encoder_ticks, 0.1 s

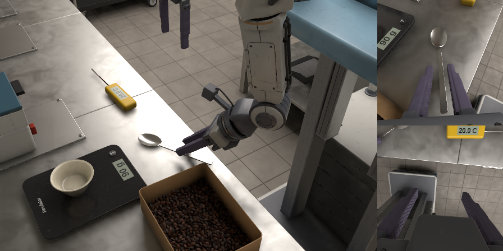R joints 23 17 140 0 23 -23, 532 -293 1082, 0 0 -100, 0 -100 0, 80. L joints -27 64 128 154 55 -7, 629 -92 928, 38 -60 -70, -85 -53 0, 25. Torso joints 877. Camera 960 450 1558, -40 -63 -67, -85 53 0
2312,2241,3646,2048,2304,1784,80,1741,2771,3502,3799,2677,1967,25,877

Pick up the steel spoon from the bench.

2312,2241,3646,2048,2304,1784,80,1734,2799,3475,3806,2676,1966,25,877
